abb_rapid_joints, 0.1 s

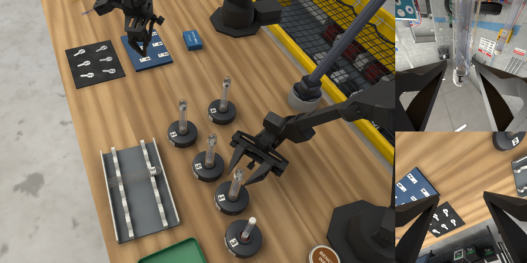R joints 36 43 26 2 111 59, 485 -157 204, -3 1 -100, 39 92 0, 66. L joints 68 28 122 -84 104 150, 356 267 135, 81 57 16, -57 82 0, 42. Camera 575 558 782, -20 -55 -81, -96 29 4
T_ROB_R: MoveAbsJ [35.6,43.5,26.4,1.9,111.1,59.0], vmax, fine, tool0;
T_ROB_R: g_MoveTo 66.0;
T_ROB_L: MoveAbsJ [67.6,28.4,121.7,-83.6,104.1,149.7], vmax, fine, tool0;
T_ROB_L: g_MoveTo 41.9;

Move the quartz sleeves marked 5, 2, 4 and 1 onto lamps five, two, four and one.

T_ROB_L: MoveAbsJ [67.6,24.6,121.9,-84.7,104.4,145.9], vmax, fine, tool0;
